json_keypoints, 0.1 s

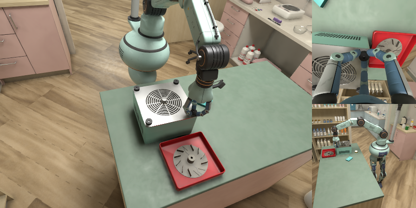R -68 -665 1003, 0 0 -100, -43 -90 0, 19, tips 0 -18 146, 15 8 146, -15 10 146. Base. Camera -414 -1051 1560, 28 62 -74, 94 -34 7
{"arm": {"points": [-68.3, -664.8, 1123.1, -59.8, -647.5, 1003.1, -76.7, -682.7, 1003.2], "thumb": [0.0, -17.5, 146.4], "index": [15.3, 7.6, 146.3], "middle": [-15.1, 9.7, 146.2]}, "base": [0.0, 0.0, 0.000]}

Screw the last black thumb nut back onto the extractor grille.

{"arm": {"points": [-68.2, -664.8, 1124.1, -58.3, -657.8, 1004.1, -78.2, -672.4, 1004.1], "thumb": [0.0, -4.9, 140.6], "index": [-2.0, 1.0, 137.4], "middle": [-0.9, -1.2, 137.2]}, "base": [-0.1, 0.0, 0.000]}
